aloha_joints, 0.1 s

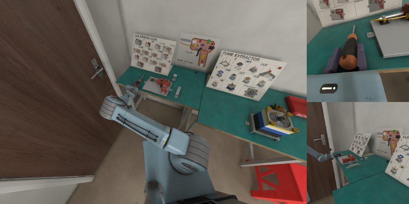R joints -57 80 -38 86 -103 57 -30, 685 211 18, 86 -51 -5, -52 -86 0, 42. Torso joints 511. Head -9 55. Camera 11 174 688, 57 -9 -82, -15 -99 0
[-1.003, 1.391, -0.664, 1.504, -1.800, 0.993, -0.516, 0.58, 0.511, -0.149, 0.960]

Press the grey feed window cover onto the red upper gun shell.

[-1.008, 1.342, -0.673, 1.536, -1.804, 0.976, -0.521, 0.58, 0.512, -0.150, 0.960]
